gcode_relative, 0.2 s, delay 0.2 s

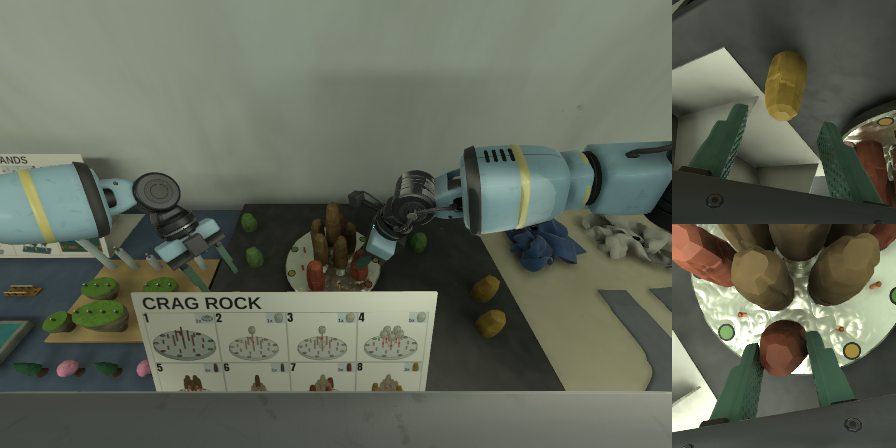R 461 -62 115, 11 33 -94, 95 -32 0, 35. L 407 255 109, -32 -38 -87, 78 -63 -1, 56. Base. Head 0 46. Camera 128 0 567, 70 0 -72, 0 -100 0

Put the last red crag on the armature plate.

T1 G91 G1 X0.0 Y0.0 Z0.0 A0.0 B0.0 C0.0 S0.0
T2 G91 G1 X-5.1 Y-4.0 Z-10.3 A0.0 B0.0 C0.0 S50.4
